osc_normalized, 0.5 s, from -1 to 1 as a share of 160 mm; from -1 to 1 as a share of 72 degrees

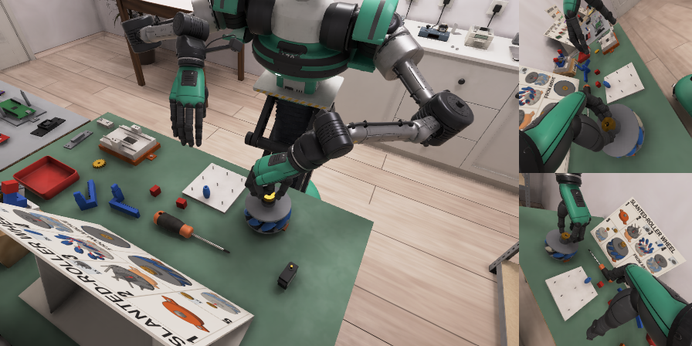R 453 -102 987, 0 0 -100, 91 42 0, 96, tips 15 -12 123, 21 106 124, 4 106 125, -13 107 122, -28 104 102. L 513 118 915, 0 1 -100, -19 98 1, 22, tips 15 -28 124, 24 -65 125, 6 -66 125, -10 -40 58, -21 -41 52. Base. Camera 935 265 1408, -66 -28 -69, -42 91 4

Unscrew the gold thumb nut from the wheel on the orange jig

[0.000, 0.000, 0.000, 0.000, 0.000, 0.000, -1.00, 0.000, 0.000, 0.000, 0.000, 0.000, 0.000, 0.000, 0.000, 0.000, 0.000, 0.000, 0.000, 0.000, 0.000, 0.000, -0.012, -0.001, 0.004, -0.001, 0.000, 0.776, 0.85, 0.000, 0.000, 0.000, 0.000, 0.000, 0.000, 0.000, 0.000, 0.000, 0.003, -0.007, -0.006, -0.003, -0.006, -0.004, 0.000, 0.000, 0.000]
